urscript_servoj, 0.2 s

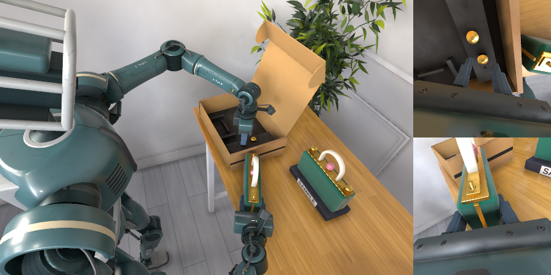R joints 43 48 -66 96 -51 27 -77, 494 -68 53, 31 90 -30, 94 -33 0, 52. L joints 97 31 -107 80 -82 78 26, 541 175 92, 1 0 -100, -35 -94 0, 36. Torso joints 487. Base. Camera 285 -415 777, 12 67 -73, 98 -21 -2
servoj([0.7546, 0.8420, -1.1591, 1.6802, -0.8887, 0.4694, -1.3357]) # right
rq_move(135) # right
servoj([1.6927, 0.5497, -1.8695, 1.3906, -1.4260, 1.3544, 0.4477]) # left
rq_move(172) # left
set_torso([0.487])
set_base([0.000, 0.000, 0.0000])

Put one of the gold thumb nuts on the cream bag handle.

servoj([0.7476, 0.8393, -1.1587, 1.6766, -0.8872, 0.4746, -1.3440]) # right
rq_move(158) # right
servoj([1.6539, 0.5380, -1.8793, 1.3706, -1.4500, 1.3182, 0.4438]) # left
set_base([0.000, 0.000, -0.0001])
